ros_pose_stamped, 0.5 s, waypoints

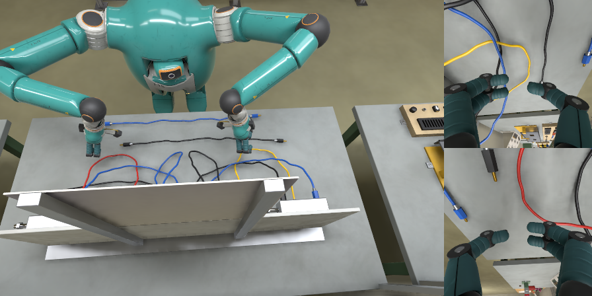R 407 -266 81, 1 -34 -94, 100 -1 1, 27, tips 0 -22 130, 12 21 131, -12 22 131. L 441 290 115, 9 32 -94, -96 28 1, 27, tips 0 22 130, 12 -22 131, -12 -22 131. Base. Camera 851 139 931, -43 6 -90, 7 100 3
right_pose: {position: {x: 0.4068, y: -0.2659, z: 0.0807}, orientation: {x: 0.701, y: 0.693, z: -0.118, w: 0.124}}
right_gripper: {position: 0.0266}
right_thumb: {thumb_x: 0.0000, thumb_y: -0.0223, thumb_z: 0.1297}
right_index: {index_x: 0.0115, index_y: 0.0212, index_z: 0.1311}
right_middle: {middle_x: -0.0115, middle_y: 0.0217, middle_z: 0.1305}
left_pose: {position: {x: 0.4410, y: 0.2902, z: 0.1149}, orientation: {x: -0.590, y: 0.790, z: 0.103, w: 0.132}}
left_gripper: {position: 0.0271}
left_thumb: {thumb_x: 0.0000, thumb_y: 0.0225, thumb_z: 0.1297}
left_index: {index_x: 0.0115, index_y: -0.0216, index_z: 0.1306}
left_middle: {middle_x: -0.0115, middle_y: -0.0218, middle_z: 0.1305}
base: {forward: 0.0000, left: 0.0000, turn_left: 0.000}

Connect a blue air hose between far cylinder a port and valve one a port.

right_pose: {position: {x: 0.4075, y: -0.2666, z: 0.0808}, orientation: {x: 0.701, y: 0.693, z: -0.117, w: 0.124}}
right_gripper: {position: 0.0267}
right_thumb: {thumb_x: 0.0000, thumb_y: -0.0224, thumb_z: 0.1296}
right_index: {index_x: 0.0115, index_y: 0.0213, index_z: 0.1310}
right_middle: {middle_x: -0.0115, middle_y: 0.0218, middle_z: 0.1304}
left_pose: {position: {x: 0.4030, y: 0.3485, z: 0.0780}, orientation: {x: -0.692, y: 0.702, z: 0.121, w: 0.123}}
left_thumb: {thumb_x: 0.0000, thumb_y: 0.0231, thumb_z: 0.1298}
left_index: {index_x: 0.0115, index_y: -0.0217, index_z: 0.1305}
left_middle: {middle_x: -0.0115, middle_y: -0.0219, middle_z: 0.1304}
base: {forward: -0.0005, left: 0.0000, turn_left: 0.000}
